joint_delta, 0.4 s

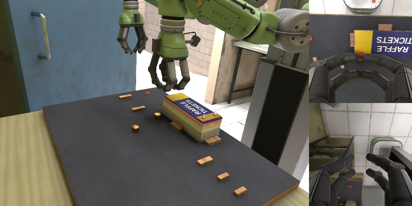R joints 32 -17 72 59 115 162 -105, 421 -380 1016, -1 14 -99, -100 -5 0, 23, tips 18 -20 147, 18 20 147, -18 20 147, -18 -20 147. L joints -26 6 46 61 120 148 55, 504 -8 1001, 0 -1 -100, 0 100 -1, 9, tips 18 13 131, 18 -12 131, -18 -6 130, -18 6 130. Torso joints 821. Base. Camera 838 465 1235, -48 -76 -43, -86 51 6

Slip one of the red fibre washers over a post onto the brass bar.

R500500501499500500500499t500500500i500500500m500500500r500500500 L614406581521474527363491t500496498i500507497m500503498r500497498 B500500500
